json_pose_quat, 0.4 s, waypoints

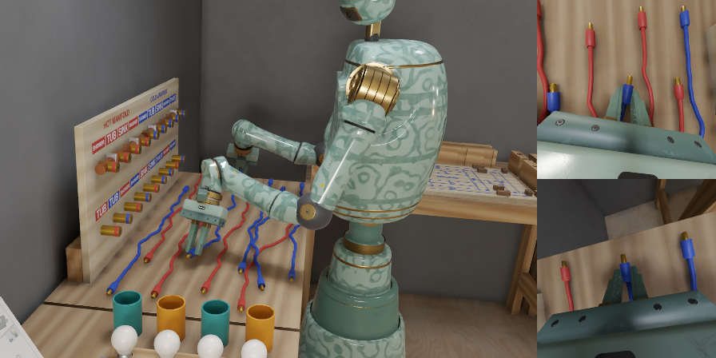R 440 -380 847, 10 -49 -87, -99 -3 -10, 15. L 457 281 844, 15 48 -86, 96 -27 2, 15. Base. Camera 168 1486 1460, 9 -94 -32, -99 -11 6
{"right": {"position": [0.440, -0.380, 0.847], "rotation": [0.143, 0.684, -0.682, 0.216], "gripper": 0.015}, "left": {"position": [0.457, 0.281, 0.844], "rotation": [0.151, -0.766, -0.587, -0.215], "gripper": 0.015}, "base": [0.000, 0.000, 0.000]}

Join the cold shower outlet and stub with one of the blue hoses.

{"right": {"position": [0.458, -0.272, 0.917], "rotation": [0.052, 0.806, -0.535, 0.247], "gripper": 0.000}, "left": {"position": [0.491, 0.222, 0.900], "rotation": [0.071, -0.881, -0.400, -0.242], "gripper": 0.000}}
